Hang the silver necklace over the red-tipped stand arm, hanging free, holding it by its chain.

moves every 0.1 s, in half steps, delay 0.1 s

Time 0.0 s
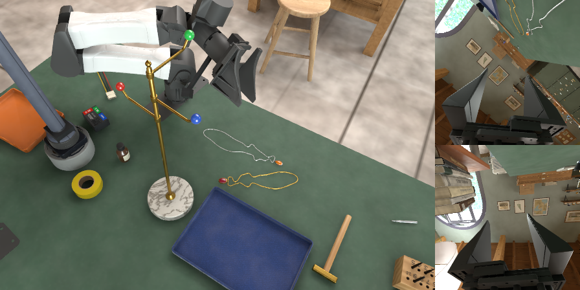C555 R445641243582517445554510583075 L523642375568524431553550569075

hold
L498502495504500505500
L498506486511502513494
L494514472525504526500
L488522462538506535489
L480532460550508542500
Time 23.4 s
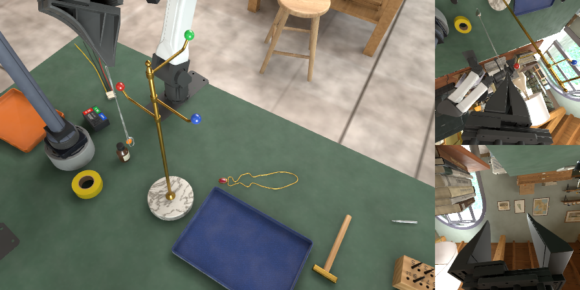C555 R445641243582517445554510583075 L462591346497571429562446443000

hold
hold
hold
hold
hold
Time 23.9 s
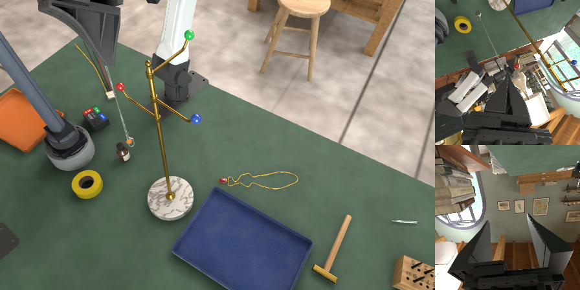C555 R445641243582517445554510583075 L462591346497571429562446443000

hold
hold
hold
hold
hold
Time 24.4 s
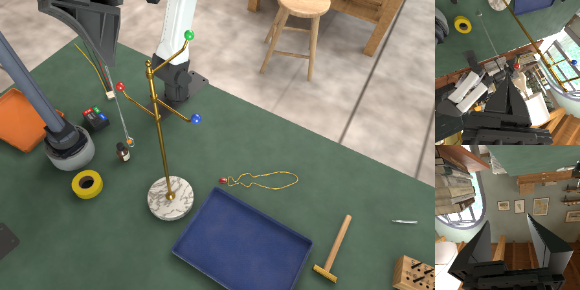C555 R445641242582517445554510583075 L462591346497571429562446443000

hold
hold
hold
hold
hold
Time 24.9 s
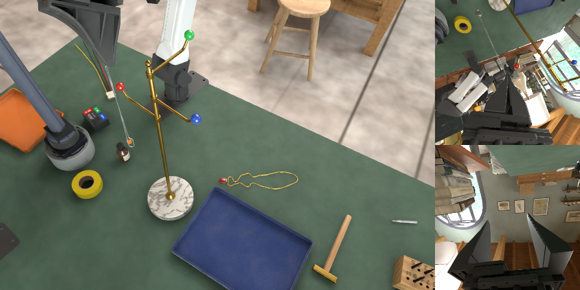C555 R445641242582517445554510583075 L462591346497571429562446443000

hold
hold
hold
hold
hold
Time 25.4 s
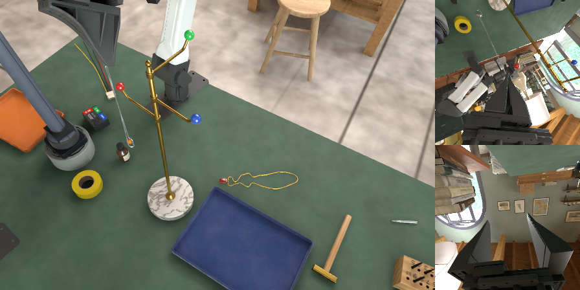C555 R445641242582517445554510583075 L462591346497571429562446443000

hold
hold
hold
hold
hold
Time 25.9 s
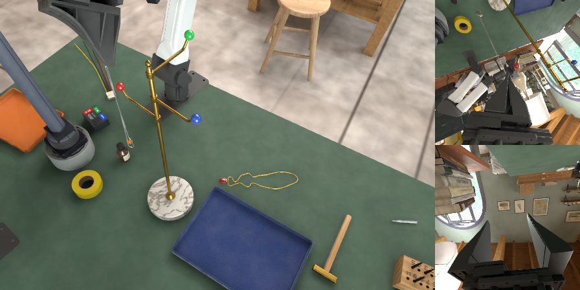C555 R445641242582517445554510583075 L462591346497571429562446443000

hold
hold
hold
hold
hold
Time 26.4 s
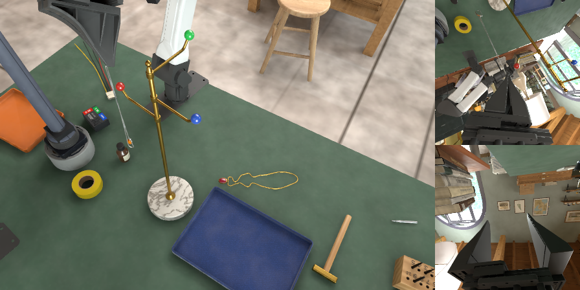C555 R445641242582516445554510583075 L462591346497570429562446443000

hold
hold
hold
hold
hold
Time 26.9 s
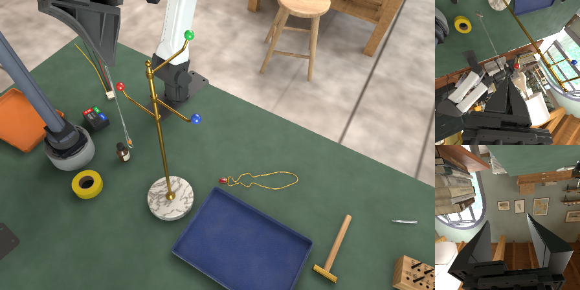C555 R445641242582516445554510583075 L462591346497570429562446443000

hold
hold
hold
hold
hold
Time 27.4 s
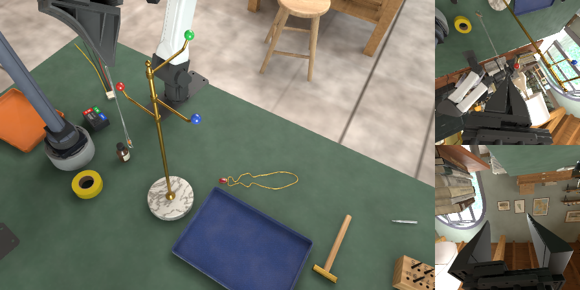C555 R445641242582516445554510583075 L462591346497570429562446443000

hold
hold
hold
hold
hold
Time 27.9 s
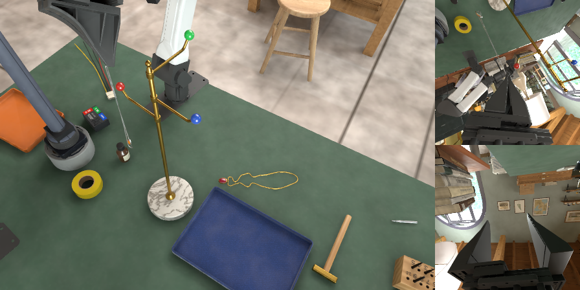C555 R445641242582516445554510583075 L462591346497570429562446443000

hold
hold
hold
hold
hold
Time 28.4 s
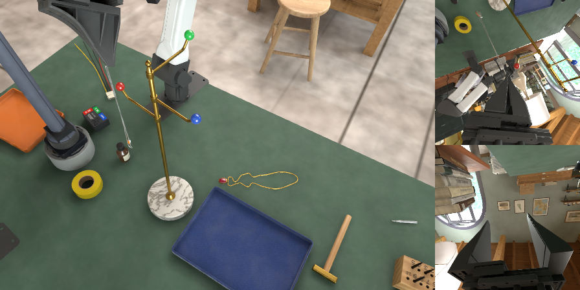C555 R445641242582516445554510583075 L462591346497570429562446443000

hold
hold
hold
hold
hold
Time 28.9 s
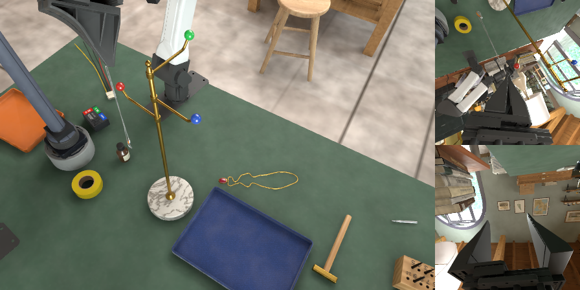C555 R445641242582516445554510583075 L462591346497570429562446443000

hold
hold
hold
hold
hold
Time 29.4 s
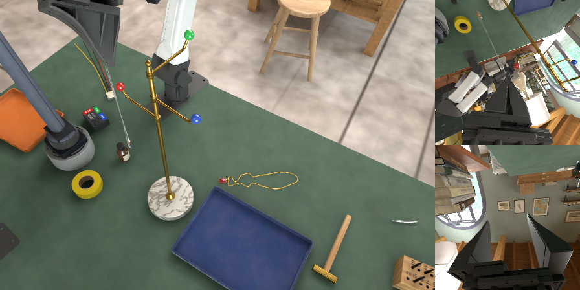C555 R445641242582516445554510583075 L462591346497570429562446443000

hold
hold
hold
hold
hold
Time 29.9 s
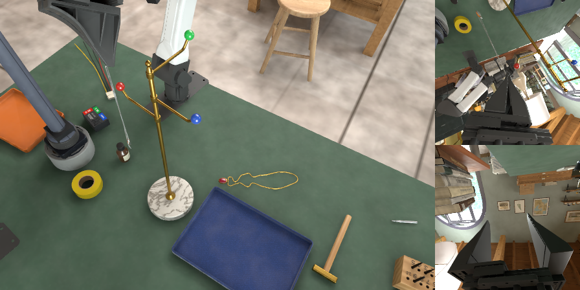C555 R445641242582516445554510583075 L462591346497570429562446443000

hold
hold
hold
hold
hold
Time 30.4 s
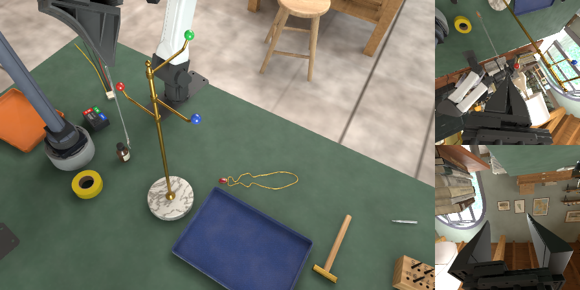C555 R445641242582516445554510583075 L462591346497570429562446443000

hold
hold
hold
hold
hold
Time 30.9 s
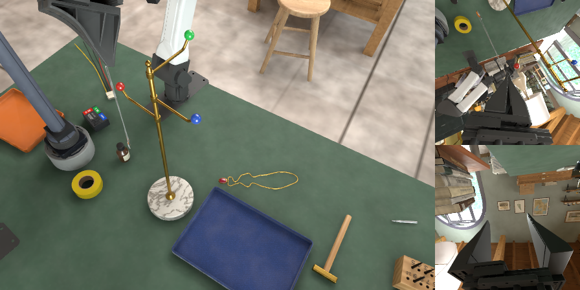C555 R445641242582516445554510583075 L462591346497570429562446443000

hold
hold
hold
hold
hold
